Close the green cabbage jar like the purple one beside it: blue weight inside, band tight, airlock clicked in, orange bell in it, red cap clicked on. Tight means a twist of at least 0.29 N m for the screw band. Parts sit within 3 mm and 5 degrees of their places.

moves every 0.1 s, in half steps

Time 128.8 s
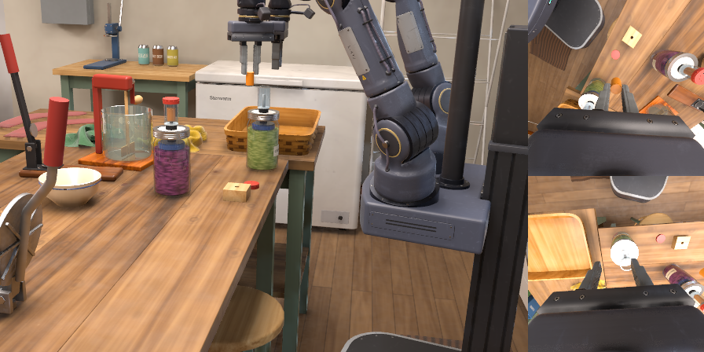C517 R514560706499600500486500401054e588500684 L495559661500600499405499468020e543503597

R584468548500512498500 L529494611502490500500
R586478550500512500500 L529496611500490500500
R586494550500514500500 L529496611500490500500
R584508550500514500500 L528498605502490500500
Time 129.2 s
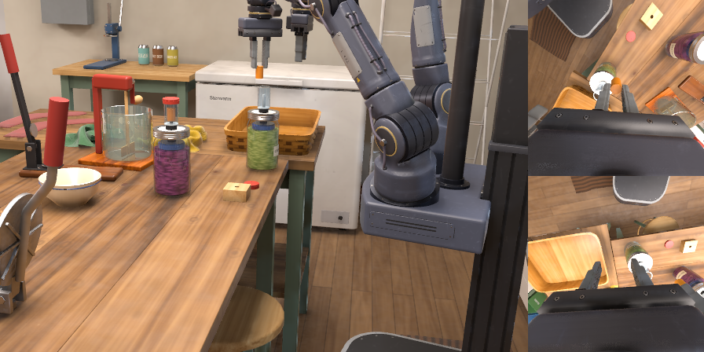C517 R532557716499600500477499403054e605495691 L501558685500600499408500461020e541510616

R580528547500514498500 L522504592502490500500
R573542540500512498500 L517510572500492502500
R566560535502512498500 L513516549
R557568530502512500500 L510518527502498500500
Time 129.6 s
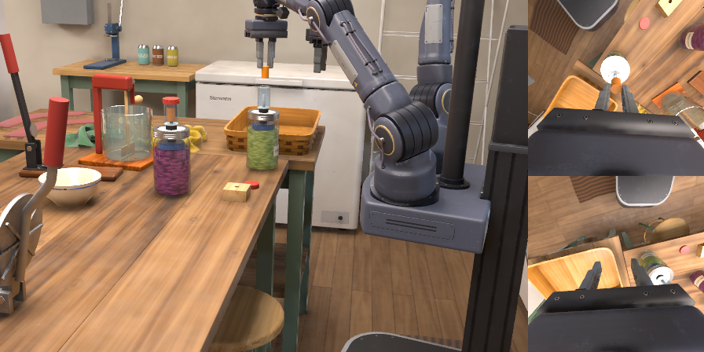C517 R546567725500600500468500405054e618495698 L504561699500600499410499457020e541518632

R548568525500512500500 L503516510502498500500
R539556520500510500500 L500512502
R530540514
R520524509502504500500 L501502496
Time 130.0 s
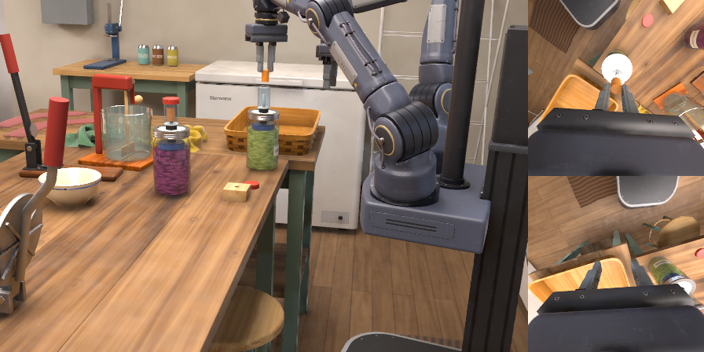C517 R554578730500600500463500407054e624496702 L504563700500600500410500456020e541519633

R508510503
hold
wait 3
R501498496
R499498494 L499498494
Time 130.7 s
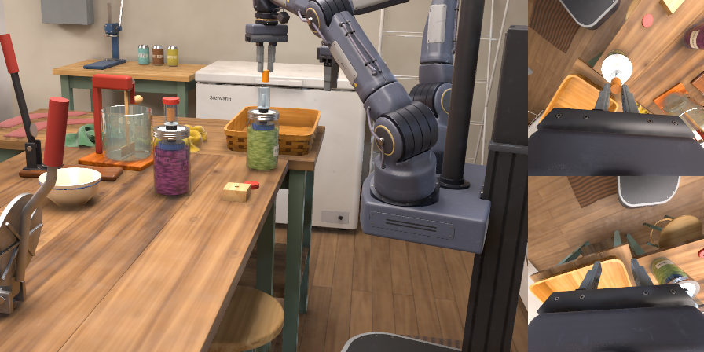C517 R554579730500600500462500408054e624496703 L504563700500600500410500456020e541519632

R499498494
hold
hold
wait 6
L502504498
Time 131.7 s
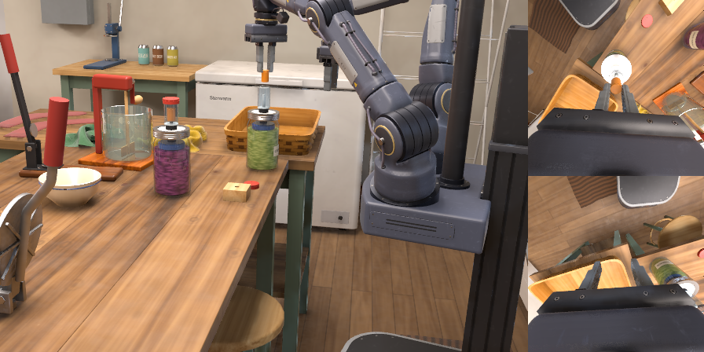C517 R554579730500600500462500408054e624496702 L504563699500600500410500456020e541519632

L501508496
L499514496
L499520496
L500526498
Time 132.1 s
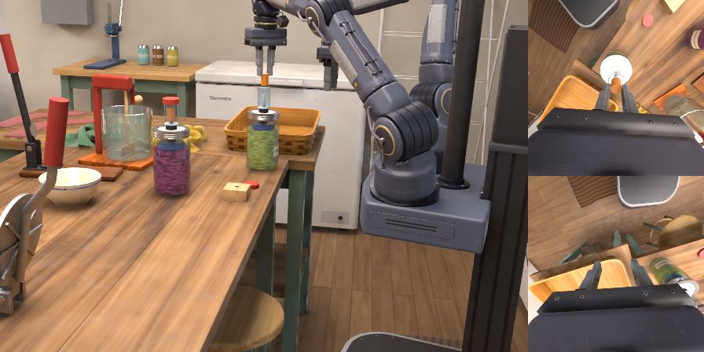C517 R554579730500600500462500408054e624496702 L504566699500600500410500456020e541518631

L502526498
L501522496
L501518496
L502514498
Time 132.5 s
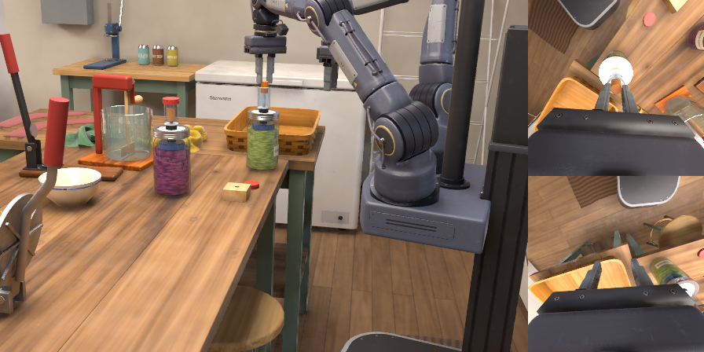C517 R554579730500600500462500408054e624496702 L504571699500600500410500456020e540518630

L502510500500500500510
hold
hold
hold
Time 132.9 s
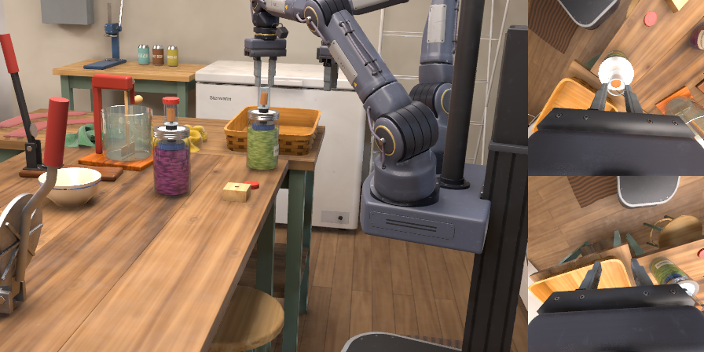C517 R554579730500600500462500408054e624496702 L504573699500600500410500456030e540518630

hold
hold
hold
hold
hold
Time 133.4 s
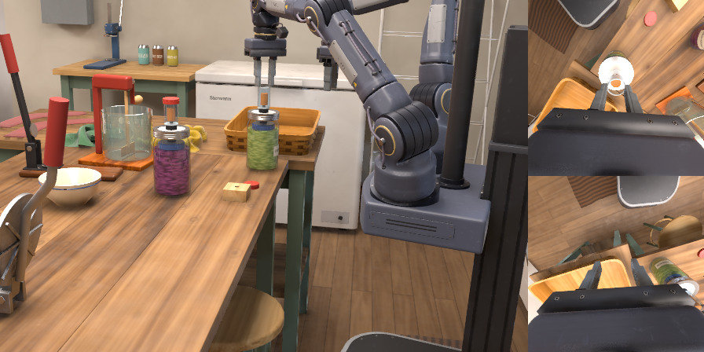C517 R554579730500600500462500408054e624496702 L504573699500600500410500456030e540518630

L501492496
L499482494
L496474484
L492472471500502500500
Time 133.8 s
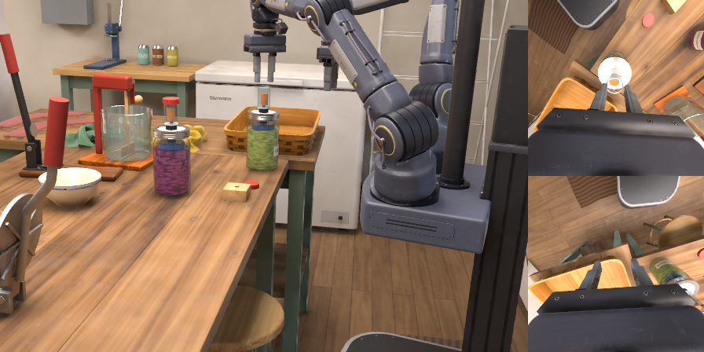C517 R554579730500600500462500408054e624496702 L503570698500600500410500456030e540517629

L486472447500504500500
L485478425500506500500
L484488405500508500500
L484494393500508500532
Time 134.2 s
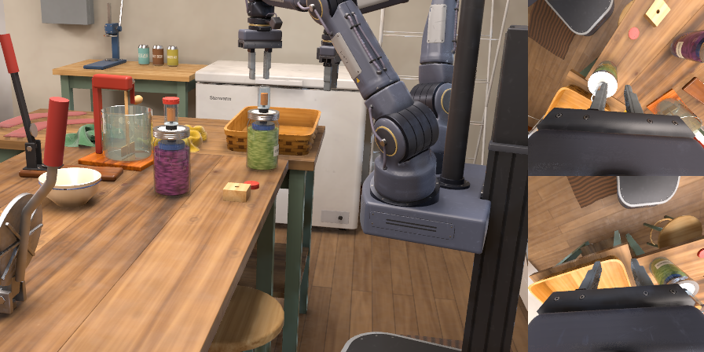C517 R554579730500600500462500408054e624496702 L499566681500600500408500461030e540510617

L486498389500508500500
L486502391500508500500
L490514404500508500500
L492530420500508500500
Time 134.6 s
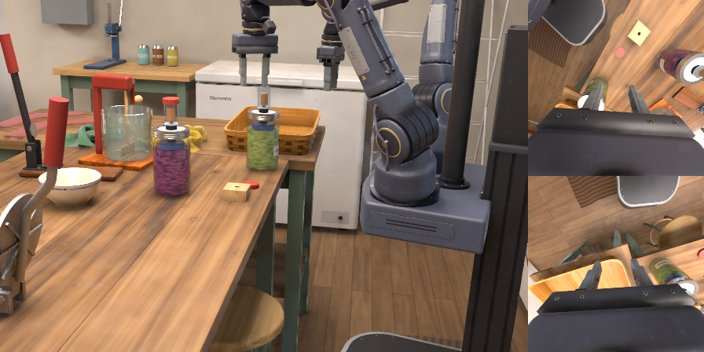C517 R554579729500600500462500408054e624496702 L497568660500600500406500467054e543504599

L495556442498508500500
L498578462498508500500
L501594482500508500500
L505604491500508500500
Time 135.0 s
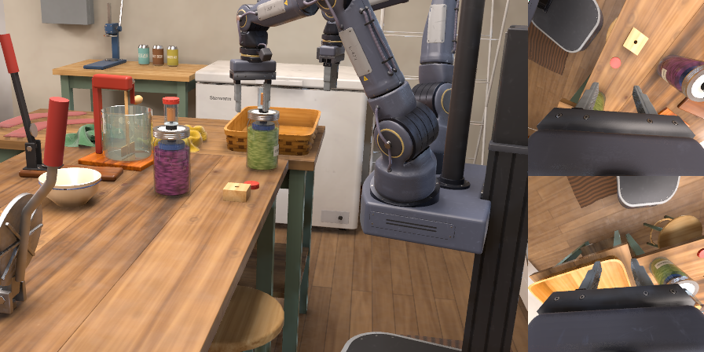C517 R554579729500600500462500408054e624496702 L496582654500600500404500472062e542504593

L505608495500508500500
L503608495500508500500
L505610495500508500500
L505604495500508500500
